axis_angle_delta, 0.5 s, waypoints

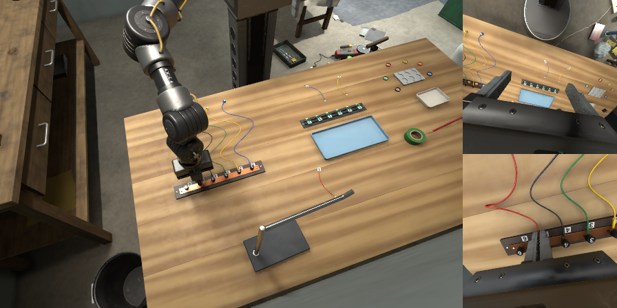R 577 -511 26, 0 0 -100, 7 100 0, 3. L 316 -4 322, 0 0 -100, 0 100 0, 110. Base. Camera 947 -507 771, -48 15 -87, 38 93 -5

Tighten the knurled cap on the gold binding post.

right position: 1.4 0.1 0.8; rotation: -0.02 -0.03 1.00 10.5; gripper: 2.3
left position: 0.1 0.0 0.0
base: 0.0 0.0 0.0
